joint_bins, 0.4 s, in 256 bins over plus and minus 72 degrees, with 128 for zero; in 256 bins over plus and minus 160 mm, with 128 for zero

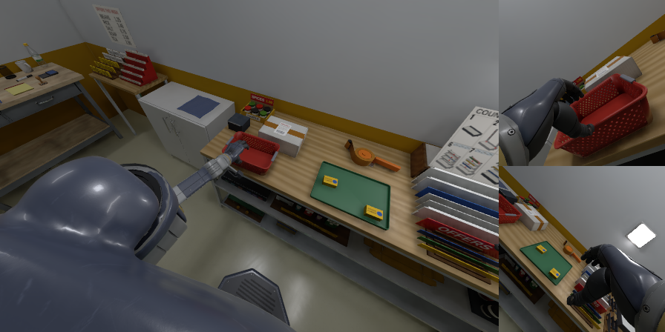R joints -68 -56 115 117 -86 71 153, 381 -381 398, 35 13 -93, 87 32 38, 84, tips 15 -3 125, 21 96 125, 4 96 125, -13 96 121, -27 96 107. L joints 88 37 -99 79 1 -4 38, 574 358 145, 58 1 -82, -82 -1 -58, 62, tips 14 -8 124, 20 -86 125, 4 -86 125, -12 -86 121, -28 -88 110. Torso joints 776. Base. Head 31 52. Camera 97 38 780, 53 32 -79, 51 -86 0

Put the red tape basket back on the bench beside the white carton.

128 128 128 128 128 128 128 222 128 128 128 128 128 128 128 128 128 128 128 128 128 128 128 154 148 109 161 138 118 132 165 128 128 128 128 128 128 128 128 128 128 128 128 128 128 128 128 128 128 128 128 128
